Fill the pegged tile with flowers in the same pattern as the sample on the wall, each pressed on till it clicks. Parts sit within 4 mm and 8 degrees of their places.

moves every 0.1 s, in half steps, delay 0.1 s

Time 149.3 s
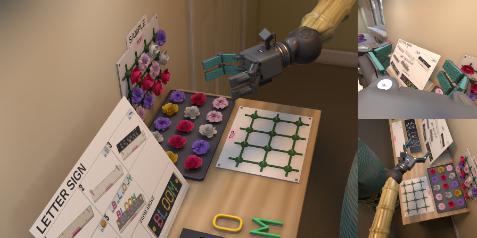C538 R509657486410507457459519589112e640638601

hold
B496500500
B484500500
B469500500
B456500500
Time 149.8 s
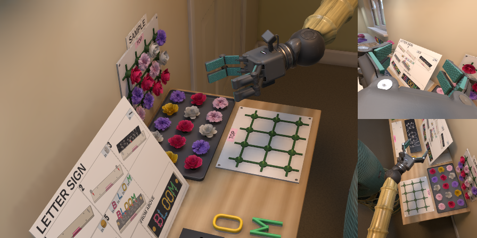C538 R512658484410507457459520589112e643638599

B448500500
B444500500
B445500500
B450500500
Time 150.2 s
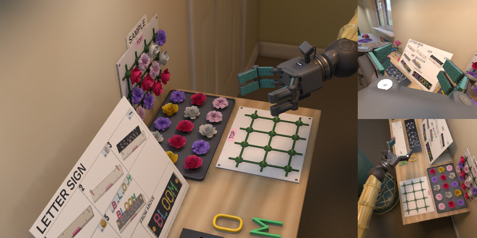C538 R530657469410507457459519589112e659638585

B460500500
B473500500
B488500500
hold
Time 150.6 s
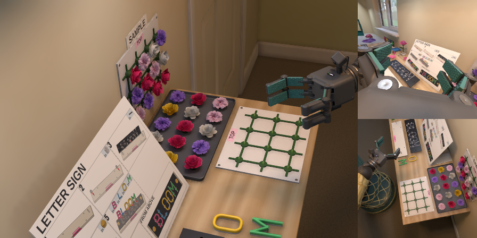C538 R542657459410507458459519589112e672638574

hold
hold
hold
hold
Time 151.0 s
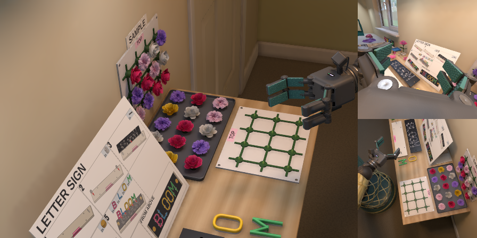C538 R542657459410507457459519589112e673638573

hold
hold
R499506508504500496460
R499516523508498491460
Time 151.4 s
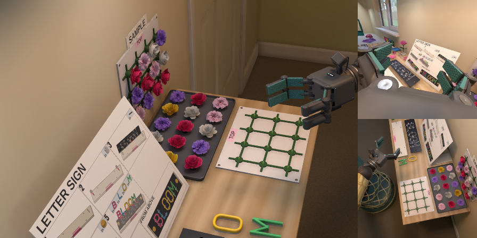C538 R542658459410508457459519589112e673638573

R499524533512498484460
R498530540515498481469
R498530540517498480500
R499530541517498480500
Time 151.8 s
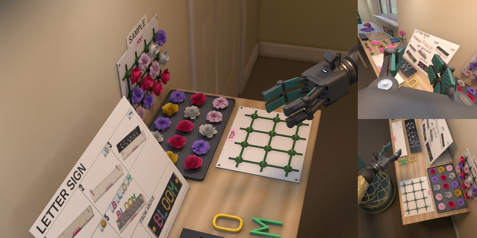C538 R541663467412522457460515590066e681628569

R499530541517498480500
R499532541516498478500
R497532542517498477500
R496534546520498477500
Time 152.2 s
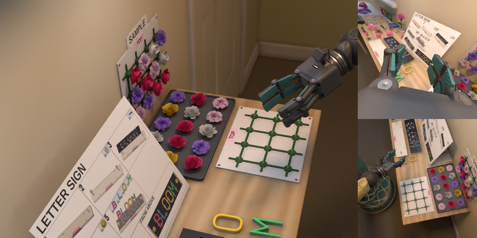C538 R542671476418539458459511591066e688608556

R497538551521498476500
R497542554521498473500
R498540552521498473500
R497536545520498477500
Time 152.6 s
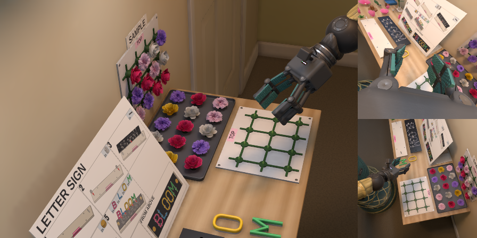C538 R541679488428559464458505591066e685584532

R499530538518498481500
R498524528514498485500
R499516517508500491500
R499508508503500495500
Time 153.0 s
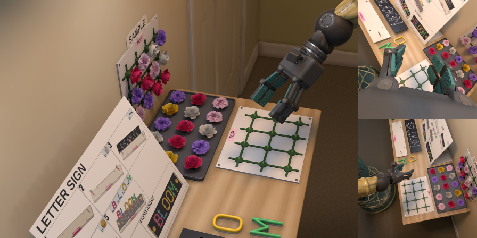C538 R541684496436571469457500590066e676573514

hold
R500500500501500499500
R499500499
hold
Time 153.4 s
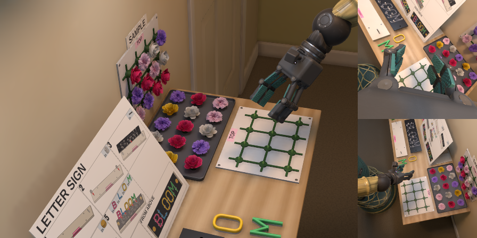C538 R541685497438572470457500590066e674571511

hold
R486512502
R468526507
R450540512
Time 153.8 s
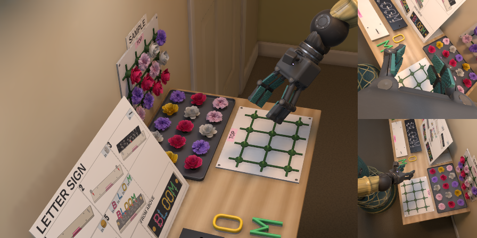C538 R539686497438572470457500590066e673572512

R439548516
R431554518
R422560521
R419562521500500503500
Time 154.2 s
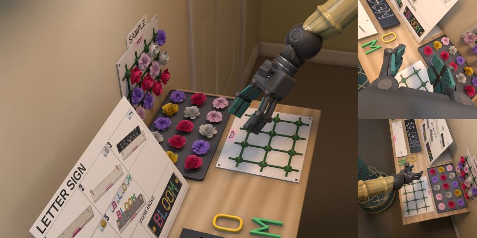C538 R525697501438573470457500590066e657578520

R422562521
R431554518
R441546515
R455534510
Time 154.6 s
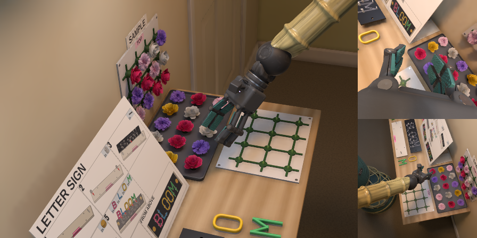C538 R509711505438572470456500590066e639589529

R467524508
R481514503
R493506501
R499502499
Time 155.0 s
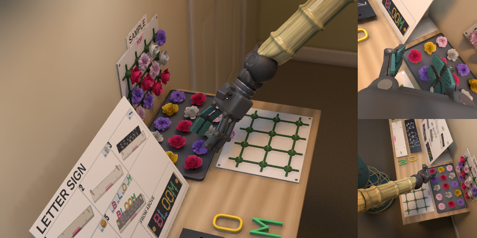C538 R503715506437572470456500590066e631595531

hold
R500500500
hold
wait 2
R492510494
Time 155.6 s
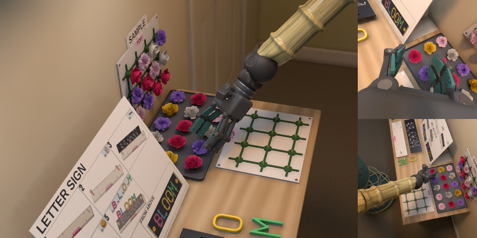C538 R503716506437572470457500590066e631595532

R484524490
R474538486
R466542482
R467538481
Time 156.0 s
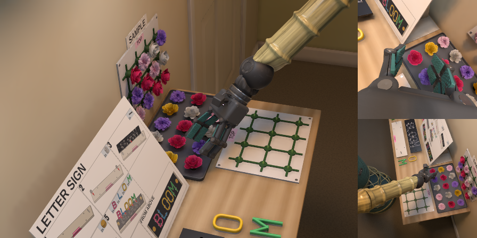C538 R500720505437572470457500590066e626599533

R474532486
R482520492
R489512494
hold
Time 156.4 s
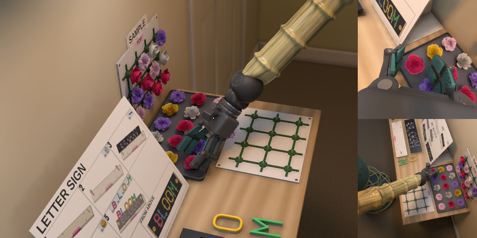C538 R494727502437572470457500590066e619605534

hold
R500500500500500500468
hold
hold
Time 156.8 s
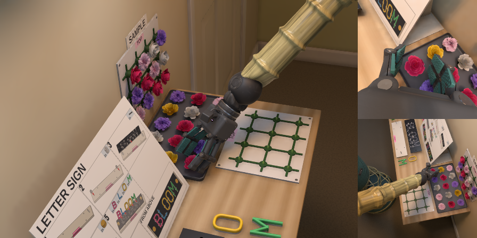C538 R493728501437572470457500590065e618606534

hold
hold
hold
R500496500
R507482502
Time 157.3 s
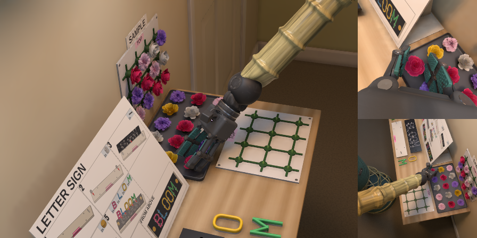C538 R493728501437572470457500590045e618606534

R514466507
R524448509
R533438511
R556448512
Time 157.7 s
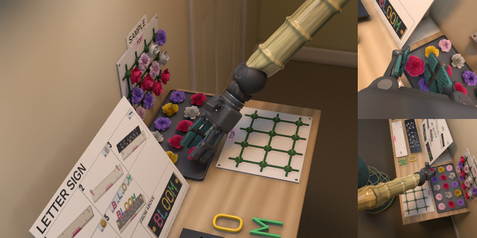C538 R497720503437572470457500590045e623600532

R579466513
R588486513
R590500511
R573516507
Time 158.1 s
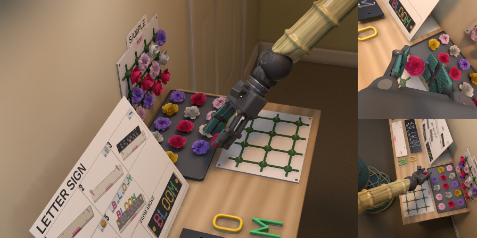C538 R514713506437572470457500590045e639592532

R551528506
R525534504
R508530501
R501518499
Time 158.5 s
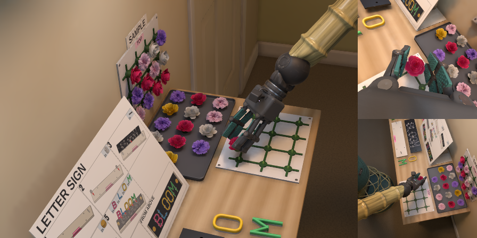C538 R524719507437572470457500590045e647595539

R499510499
hold
R500502500
hold
